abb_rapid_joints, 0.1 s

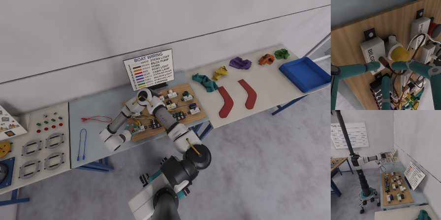R joints 93 3 -121 95 -108 98 -25, 468 -71 74, 32 -59 -74, 38 -64 67, 24, tips 0 -19 200, 15 10 200, -16 9 199. Torso joints 451. Base. Camera 32 -41 1105, 38 -27 -89, -59 -81 0
MoveAbsJ [92.8,3.0,-120.5,94.7,-108.2,97.8,-25.3], vmax, fine, tool0;
g_MoveTo 24.0;
Set_thumb [0.0,-18.9,200.0];
Set_index [15.5,9.5,199.7];
Set_middle [-15.6,9.1,199.4];
Set_torso [451.0];
Set_base [0.0,0.0,0.0];

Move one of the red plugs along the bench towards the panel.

MoveAbsJ [93.3,3.1,-120.2,95.0,-107.7,98.1,-25.5], vmax, fine, tool0;
g_MoveTo 24.3;
Set_thumb [0.0,-19.0,200.0];
Set_index [15.4,9.4,199.8];
Set_middle [-15.0,9.4,198.9];
Set_base [-0.2,-0.2,0.0];
